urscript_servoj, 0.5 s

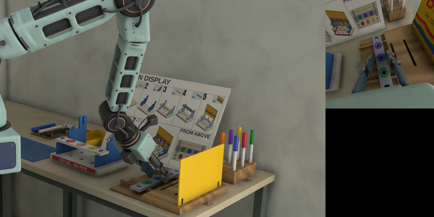R joints 21 60 30 125 3 -39 141, 557 115 25, 63 25 -73, 37 -93 0, 45. Torso joints 418. Base. Camera -196 -1159 567, 50 84 -23, 86 -50 5
servoj([0.3709, 1.0464, 0.5177, 2.1854, 0.0525, -0.6827, 2.4688])
rq_move(172)
set_torso([0.418])
set_base([0.000, 0.000, 0.0000])

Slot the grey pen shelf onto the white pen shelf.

servoj([0.3661, 1.0675, 0.5138, 2.1695, 0.0489, -0.6895, 2.4650])
rq_move(246)
